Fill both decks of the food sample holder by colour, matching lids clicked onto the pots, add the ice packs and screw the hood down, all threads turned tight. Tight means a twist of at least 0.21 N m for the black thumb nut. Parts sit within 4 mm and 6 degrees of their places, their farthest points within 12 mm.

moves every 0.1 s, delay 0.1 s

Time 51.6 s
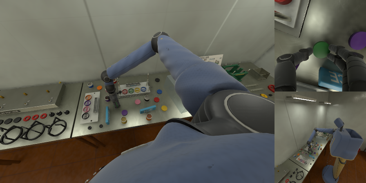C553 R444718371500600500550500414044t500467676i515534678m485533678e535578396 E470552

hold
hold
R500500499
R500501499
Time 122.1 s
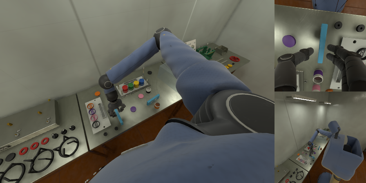C553 R456701339500600500415500448039t500468676i515530678m485530678e537573397 E470552

R500502497
hold
hold
R500507499
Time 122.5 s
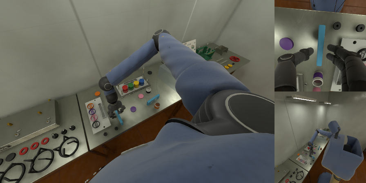C553 R456703338500600500414500449039t500468676i515530678m485530678e535575397 E470552

R500515499500501500500
R501518498
R500517498t500502500i500497500m500497500
R500514498t500503499i500497499m500497499
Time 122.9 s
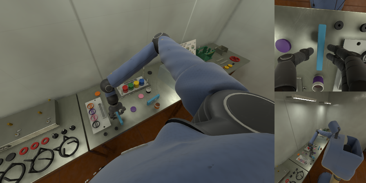C553 R456709338500600499413500450039t500469676i515530678m485530678e536580396 E470552

R500509499t500502500i500498500m500498500
Rt500504499i500497499m500497499
Rt500500501i500500501m500499500
R500499499t500503499i500497499m500497499
